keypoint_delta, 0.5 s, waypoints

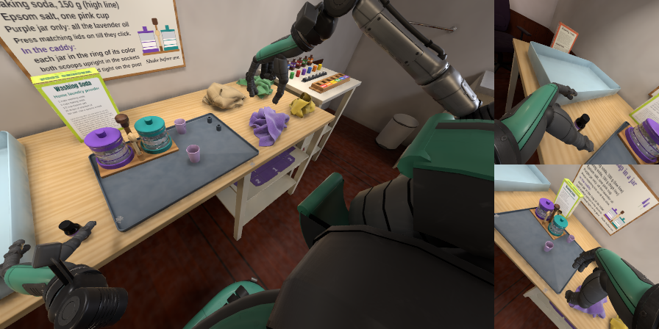R 62 202 434, 0 100 0, -84 0 55, 48, tips 15 15 124, 24 78 126, 6 78 125, -10 40 66, -22 39 59. L -370 405 135, -42 39 82, 90 3 44, 96, tips 15 11 123, 23 -103 125, 7 -102 126, -10 -40 66, -22 -39 59. Base. Head -42 42. Camera 495, 6 73 68, 100 -8 0

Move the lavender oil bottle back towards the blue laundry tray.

R500500500497500503504500498t500500500l500500501 L496481501492505490521506511t500485501i501508500m500508500r500500500l500500500 B500500500
